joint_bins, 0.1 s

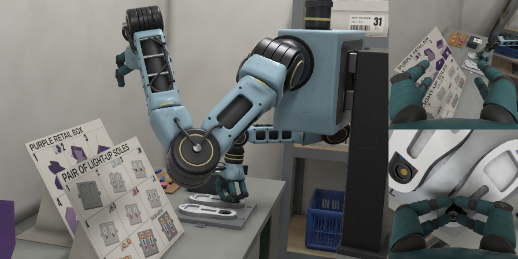R joints -4 38 -26 111 33 -84 69, 354 -227 25, 5 6 -100, 81 -59 0, 4, tips 19 -10 107, 19 10 107, -19 12 108, -19 -13 108. L joints 18 47 17 134 94 -90 78, 412 199 454, 44 -69 -57, -85 -53 0, 85, tips 19 51 131, 19 -51 131, -19 -51 131, -19 51 131. Torso joints 835. Base. Camera -297 1341 592, 44 -88 -19, -89 -45 3

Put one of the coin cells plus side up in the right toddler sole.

128 128 128 128 128 128 128 8 128 128 128 128 128 128 128 128 128 128 128 128 128 128 128 128 128 128 128 196 128 128 128 128 128 128 128 128 128 128 128 128 128 128 128 128
